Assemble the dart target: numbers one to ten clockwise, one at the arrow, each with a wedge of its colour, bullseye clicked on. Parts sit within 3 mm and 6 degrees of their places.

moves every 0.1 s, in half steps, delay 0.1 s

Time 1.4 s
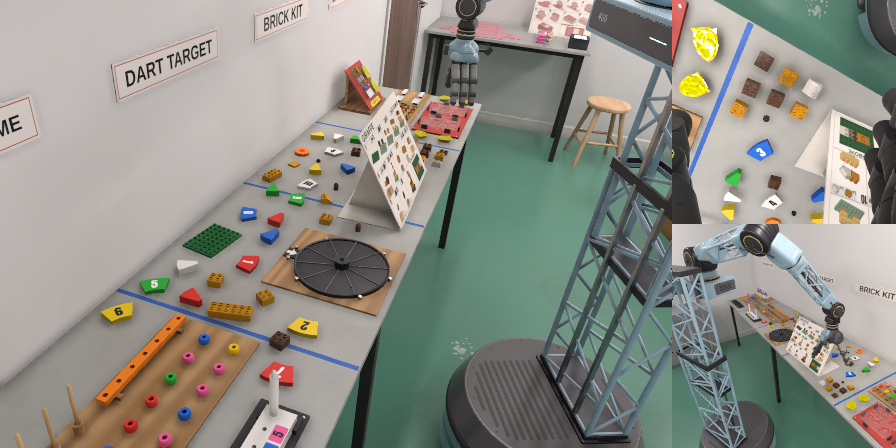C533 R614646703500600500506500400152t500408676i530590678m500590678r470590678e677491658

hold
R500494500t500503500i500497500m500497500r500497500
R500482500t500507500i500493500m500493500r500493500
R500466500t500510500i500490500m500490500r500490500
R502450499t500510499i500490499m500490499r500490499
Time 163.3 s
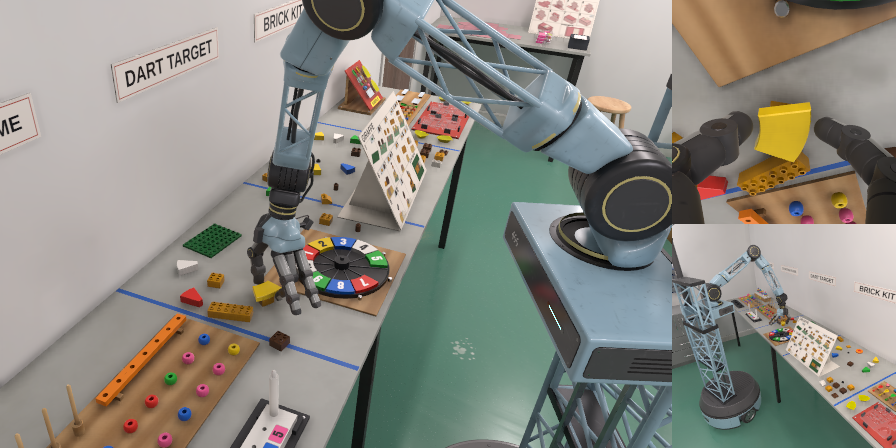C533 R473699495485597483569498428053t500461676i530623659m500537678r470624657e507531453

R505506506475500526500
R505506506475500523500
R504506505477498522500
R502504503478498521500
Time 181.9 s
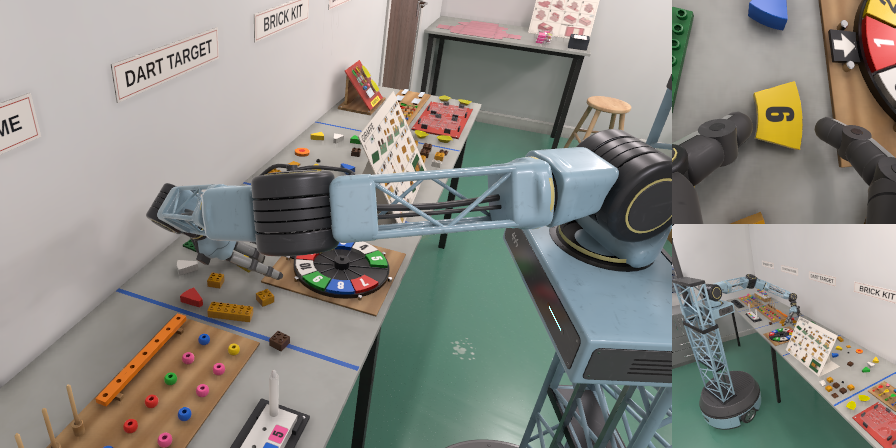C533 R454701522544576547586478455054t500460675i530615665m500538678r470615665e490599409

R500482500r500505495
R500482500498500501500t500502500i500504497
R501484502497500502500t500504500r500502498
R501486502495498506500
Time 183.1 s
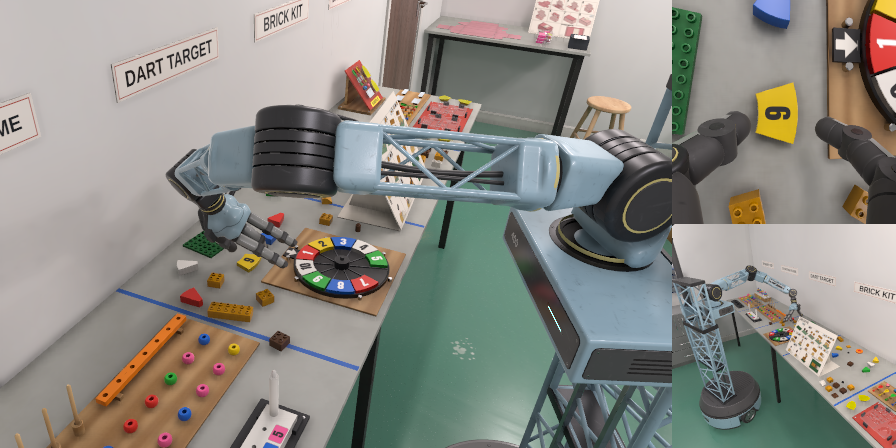C533 R454694523529589534590486460055t500459676i530625657m500538678r470624657e490577414

R506490508472498523500e510426565
R509486508464496529500e519408593
R508484511461496531500e526406613
R505484511467498526500
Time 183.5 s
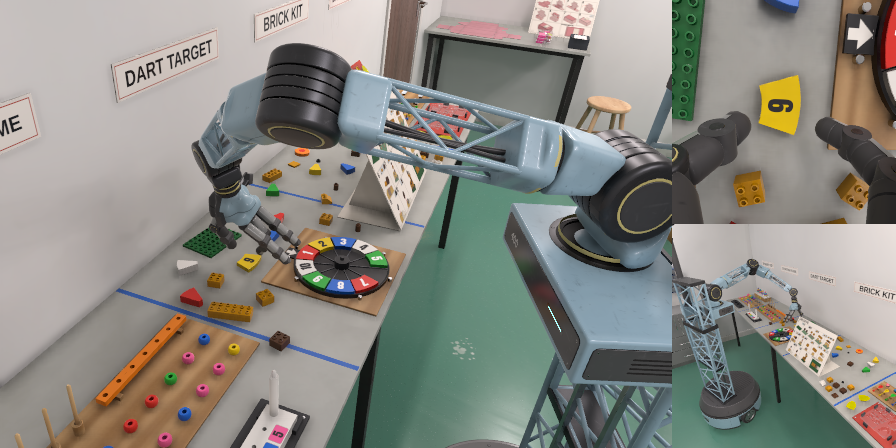C533 R455692524514598517593493464055t500459676i530625657m500538678r470624657e492561427

R502492506477498517500
R500496500489498508500
R501498502495500504500
R500500500
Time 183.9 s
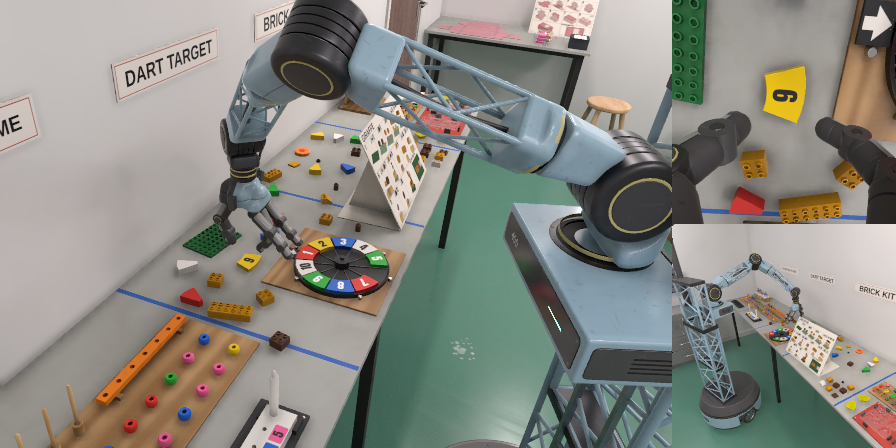C533 R456690525500600501594500466055t500459676i530625657m500538678r470624657e496551442

hold
hold
Rt500494502i500496503m500507502r500496504
Rt500480505i500488509m500523504r500486511
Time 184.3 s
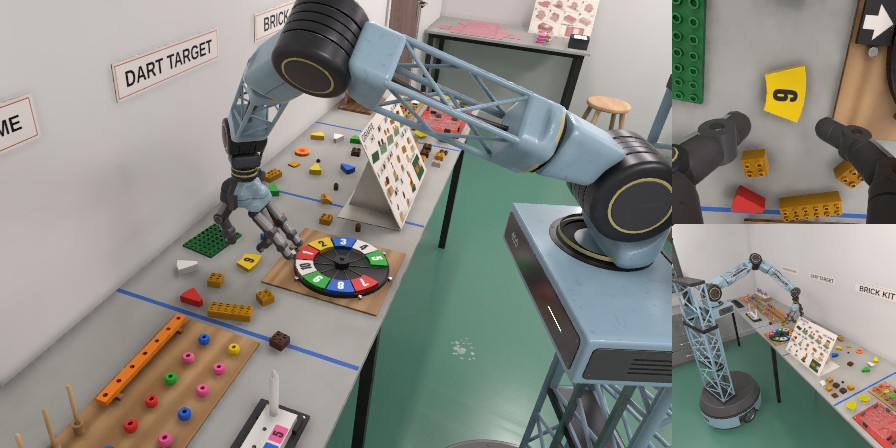C533 R456690525500600500594500466056t500459676i530624657m500538678r470624657e496550443

Rt500461504i500476516m500534503r500476517
Rt500458499i500474516m500543498r500474516
Rt500465495i500478512m500532496r500478511
Rt500483496i500487506m500519496r500487506
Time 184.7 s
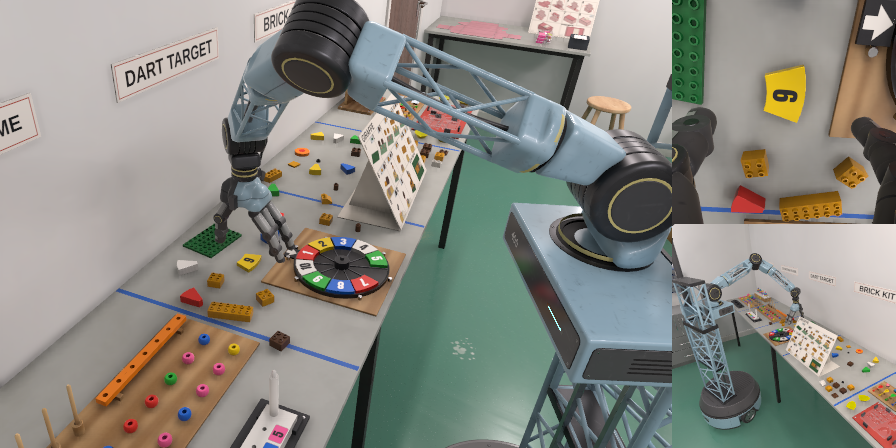C533 R456690525500600500594500466134t500422680i530600674m500579681r470600674e496550443

Rt500490497
Rt500494498
Rt500498499i500498501m500499500r500497501
R504510502t500504499i500495500m500495500r500494500
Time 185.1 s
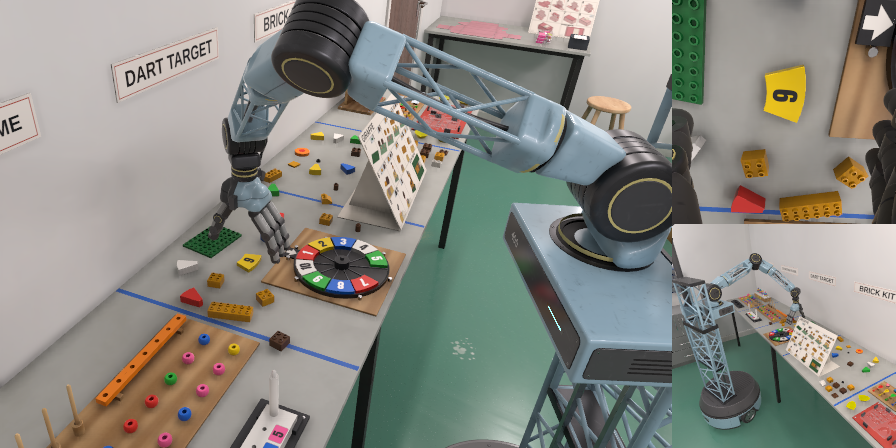C533 R456690525500600500594500466152t500408676i530591678m500590678r470591678e496550443

R505522506499502498500t500508500i500491500m500492500r500491500
R506530508500504497500t500510500i500490500m500490500r500490500
R504530509500506497500t500510500i500490500m500490500r500490500
R504520505t500509500i500490500m500490500r500490500
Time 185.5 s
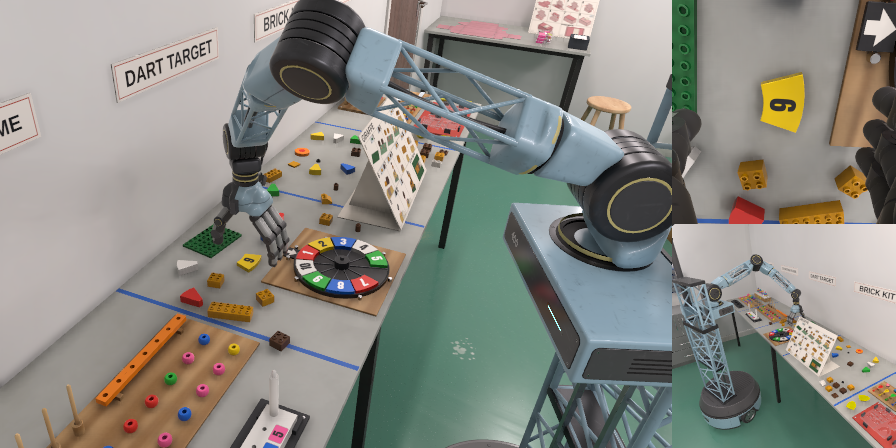C533 R457695526501600500593499464140t500417677i530580678m500580679r470580678e495553444

Rt500507499i500489499m500490499r500490499
Rt500506499i500489499m500490499r500489499
Rt500506499i500489500m500490500r500489500
Rt500507499i500490500m500490500r500489500
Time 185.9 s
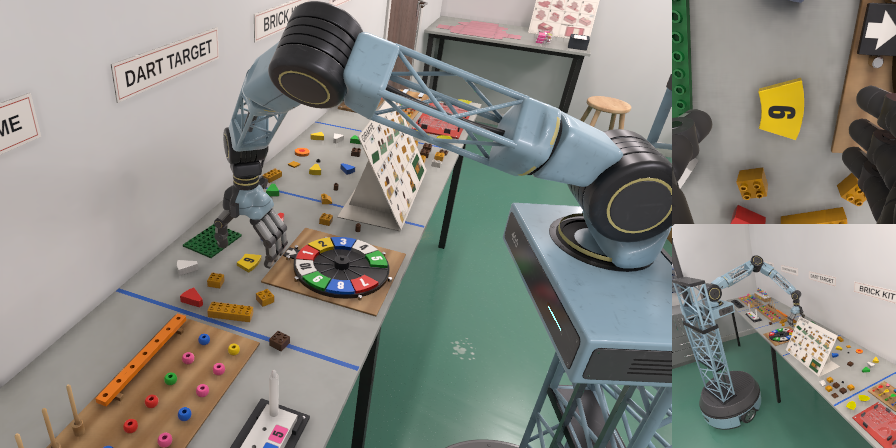C533 R457696527501600500593499463118t500426676i530567678m500567678r470566678e495555445

Rt500508499i500489500m500489500r500489500
Rt500509500i500489500m500488500r500489500
Rt500510500i500488500m500488500r500489500
Rt500510500i500488500m500488500r500488500
